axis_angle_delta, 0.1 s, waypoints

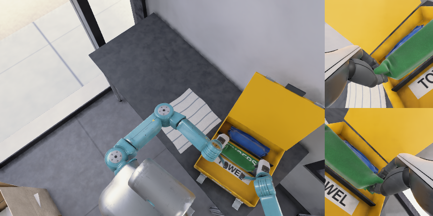R 515 -247 178, 0 0 -100, 99 16 0, 0, tips 16 35 126, 21 49 125, 6 49 126. L 489 -41 178, 0 0 -100, -100 -8 0, 0, tips 17 -38 125, 21 -53 126, 6 -46 125. Base. Camera 122 -49 1339, 25 30 -92, 69 -72 -4

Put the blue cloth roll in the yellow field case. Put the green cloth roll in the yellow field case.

right position: 0.0 0.0 0.0; thumb: 0.2 3.5 -1.6; index: -0.3 -2.2 -1.1; middle: -0.1 -1.1 -0.6
left position: 0.0 0.0 0.0; thumb: 0.2 -3.2 -1.5; index: -0.2 2.2 -1.1; middle: -0.1 1.0 -0.6
base: -0.1 -0.7 0.1
